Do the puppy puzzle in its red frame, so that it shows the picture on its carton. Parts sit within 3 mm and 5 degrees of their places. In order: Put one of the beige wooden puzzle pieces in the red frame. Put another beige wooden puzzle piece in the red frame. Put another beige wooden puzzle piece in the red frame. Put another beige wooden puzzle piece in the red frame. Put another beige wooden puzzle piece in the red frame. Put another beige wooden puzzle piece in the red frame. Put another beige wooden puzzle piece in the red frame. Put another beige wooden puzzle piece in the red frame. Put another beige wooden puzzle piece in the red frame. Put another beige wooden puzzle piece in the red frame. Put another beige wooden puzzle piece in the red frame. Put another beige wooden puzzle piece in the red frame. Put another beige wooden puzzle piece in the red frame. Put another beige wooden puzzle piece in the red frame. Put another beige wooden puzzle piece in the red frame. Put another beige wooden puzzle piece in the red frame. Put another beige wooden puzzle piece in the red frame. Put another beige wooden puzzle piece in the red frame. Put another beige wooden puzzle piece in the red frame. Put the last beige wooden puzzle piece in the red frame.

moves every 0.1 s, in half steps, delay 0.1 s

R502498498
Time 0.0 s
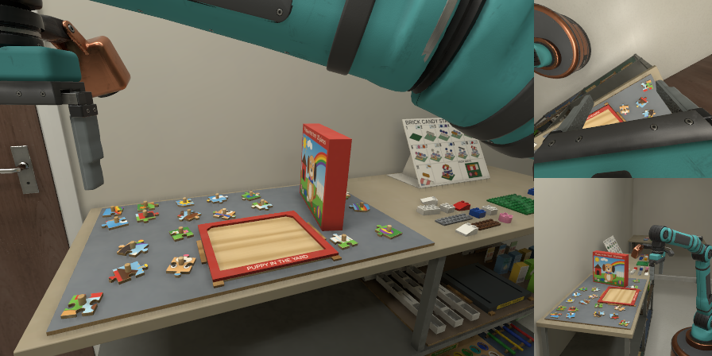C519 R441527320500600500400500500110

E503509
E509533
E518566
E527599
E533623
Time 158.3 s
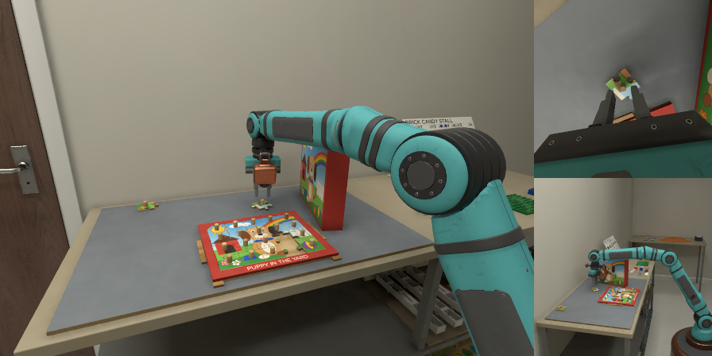C519 R497591471500600500600500509029

R502526498
R502508496
hold
hold
R502496498500500500472
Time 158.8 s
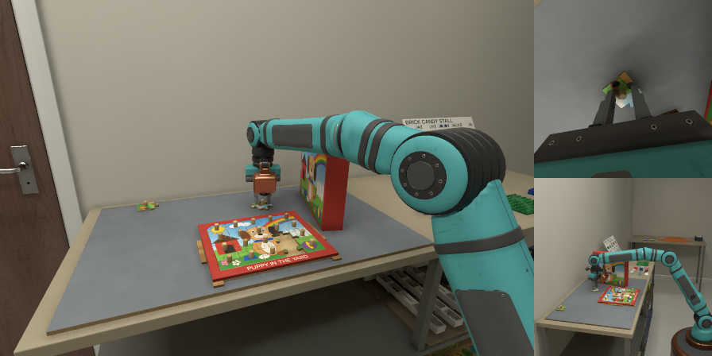C519 R498597470500600500600500509029

hold
hold
hold
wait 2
R500474498
R502452496500504500500
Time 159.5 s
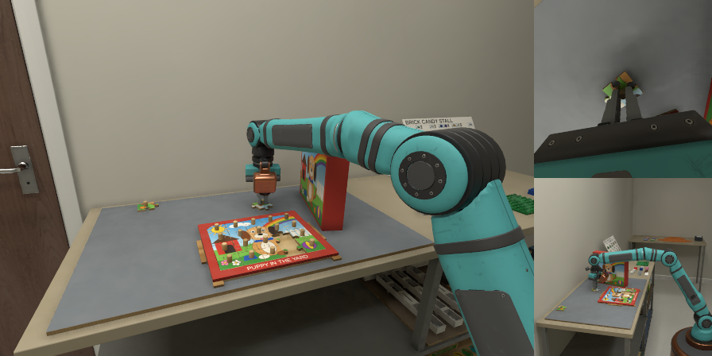C519 R498596470500600500600500509011

R506444482500524500500
R509452467500548500500
R510462450500574500500
R513470441500590500500
R517484434500600500500
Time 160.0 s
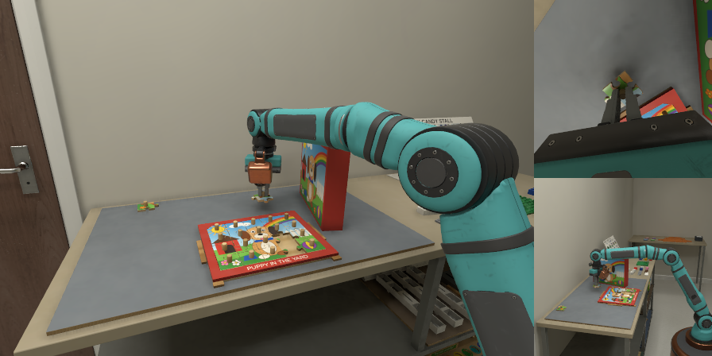C519 R499587464500600500597500476011

R518490433501606502500
R520496431501608502500
R519496430500610500500
R520496431500608500500
R519496434500608500500
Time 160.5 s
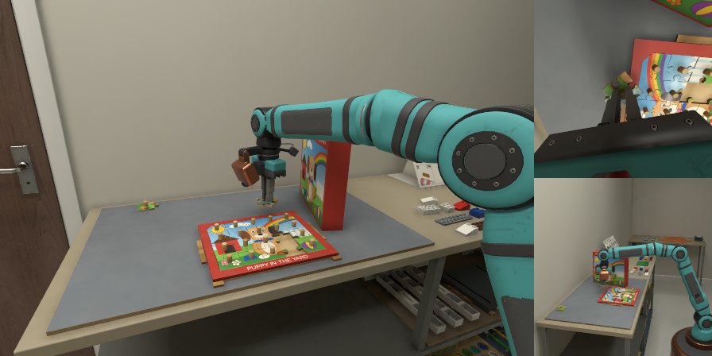C519 R502585449500600500546500411011

R519496434500608500500
R519496437500610500500
R519496437500610500500
R518498437500610500500
R520496435500608500500
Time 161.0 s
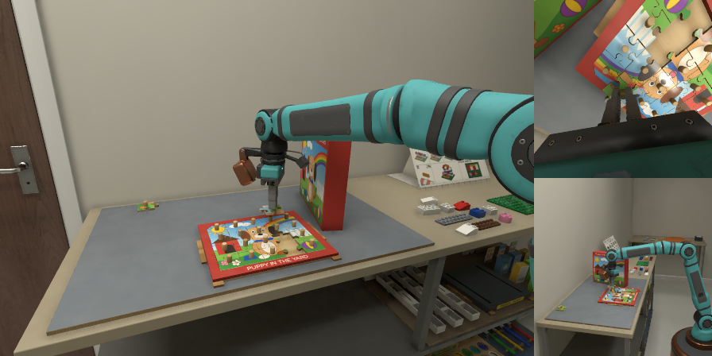C519 R506585435500600500462500407011

R518496435500608500500
R519496436501608502500
R519496439501606501500
R517500444500596500500
R515504450500584500500
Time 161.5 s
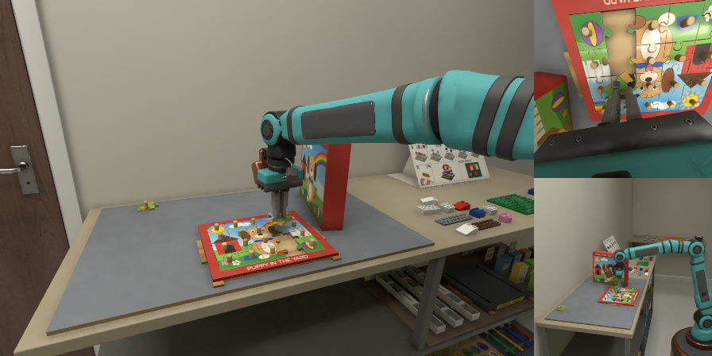C519 R510585421500600500405500467011

R511508459500568500500
R510512467500554500500
R507528478500534500500
R505538486
R503532494
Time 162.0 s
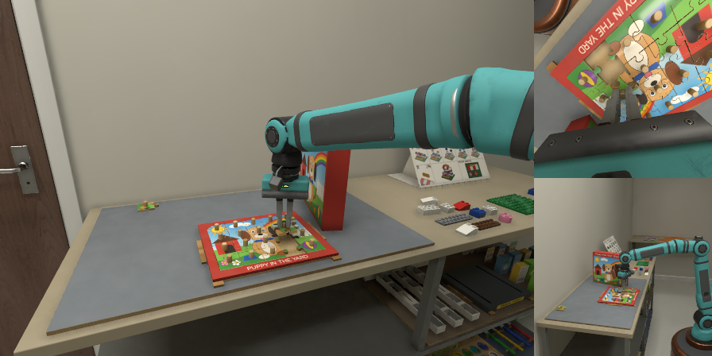C519 R512590413500600500401500512011

hold
hold
hold
R502498498
R504502498
R504508498
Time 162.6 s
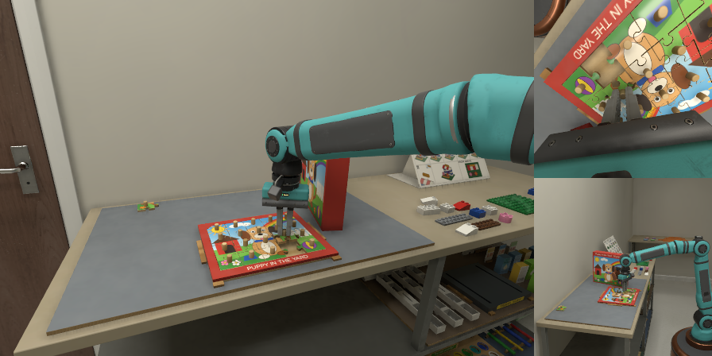C519 R513593413500600500401500512011

R502514500
hold
hold
R502498498
hold
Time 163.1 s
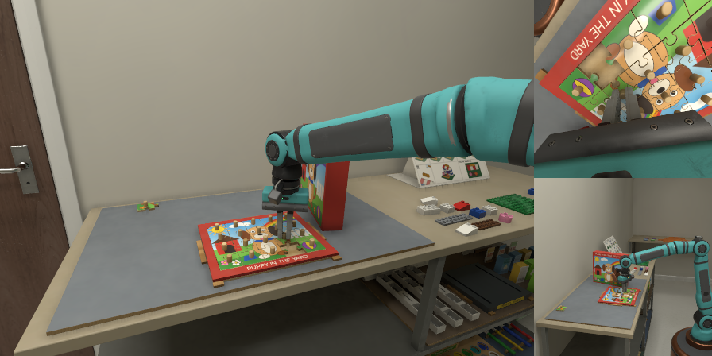C519 R513595413500600500401500512011

hold
R502498498500500500518
hold
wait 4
R500474500
R492454503
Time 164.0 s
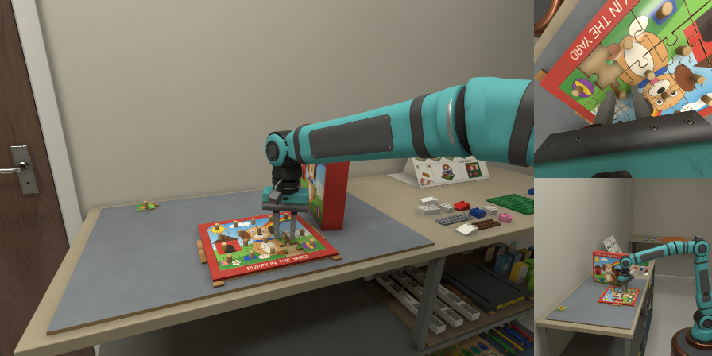C519 R513595413500600500401500512029

R462450517506498499500
R428468533512496499500
R395484549518494498500
R380494556520494498500
R375496559522494498500
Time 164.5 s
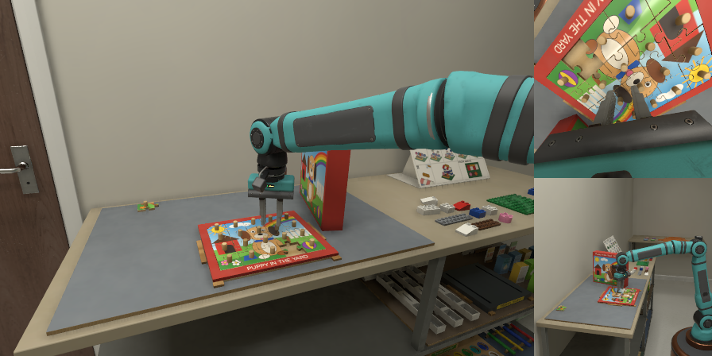C519 R498588420501600508400500510029

R373498560524494500500
R371498561524492500500
R370496560524492500500
R371496560524492501500
R371496560524492501500
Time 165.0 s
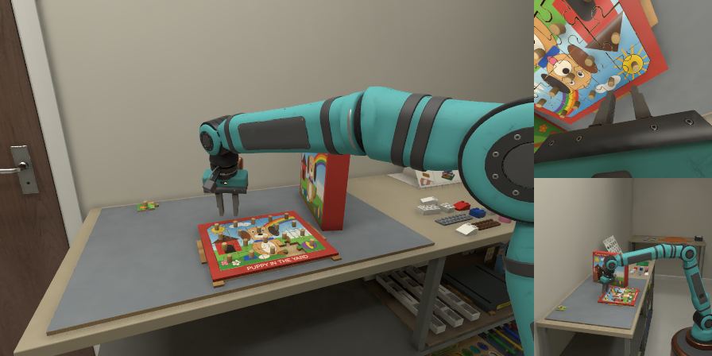C519 R469588434502597525400501504029

R372496561524492501500
R371498561522492501500
R371498562522494502500
R370496562524494502500
R371496561524492502500
